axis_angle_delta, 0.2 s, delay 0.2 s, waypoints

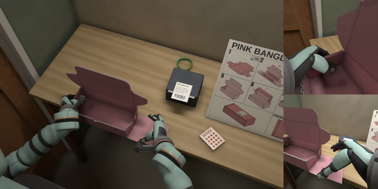R 465 -177 867, 11 65 -75, 99 -2 13, 81, tips 13 -10 103, 18 89 104, 3 89 105. L 516 125 802, 71 -16 -69, -14 -99 8, 11, tips 14 -28 104, 18 -51 105, 3 -50 106. Base. Camera 70 -379 1743, 49 26 -83, 40 -92 -5

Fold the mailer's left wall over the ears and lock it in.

right position: 0.0 0.0 0.0; gripper: 8.0; thumb: 0.0 -0.1 0.0; index: 0.0 0.0 0.0; middle: 0.0 0.1 0.0
left position: 0.0 0.1 0.0; rotation: -0.10 -0.17 -0.98 0.5; gripper: 3.5; thumb: -0.1 1.2 0.0; index: 0.0 -1.2 0.0; middle: 0.0 -1.4 -0.1
base: 0.0 0.1 0.0
